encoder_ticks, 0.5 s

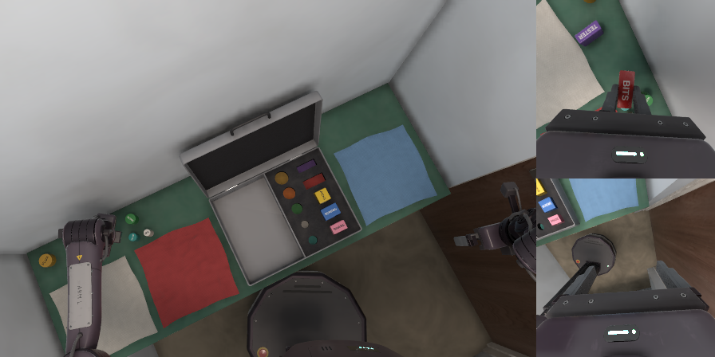R joints -6 132 18 120 -73 40 121, 388 -327 1134, 0 0 -100, 26 -97 0, 110. L joints 95 90 -109 82 -73 -13 167, 377 637 901, 3 26 -97, 99 -10 0, 25. Torso joints 750. Base. Camera 335 175 2110, 18 0 -98, 2 -100 0
1978,3553,2255,3417,1222,2502,3426,110,3132,3066,807,2986,1219,1902,3946,25,750,0,0,2048

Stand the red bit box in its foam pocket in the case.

1978,3553,2255,3417,1222,2502,3426,110,3129,3110,846,3172,1202,1865,3869,23,750,0,0,2048
